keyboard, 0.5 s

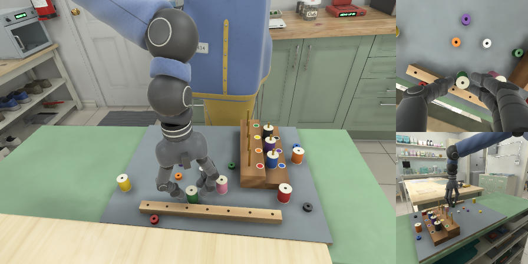R -59 449 358, 3 100 1, 96 -3 27, 33, tips 0 -28 177, 15 27 178, -15 27 178. Camera 509, -5 61 79, 100 9 0

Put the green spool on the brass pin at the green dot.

> f4 s1 x1 thumb 0 3 0 index 0 -3 0 middle 0 -3 0
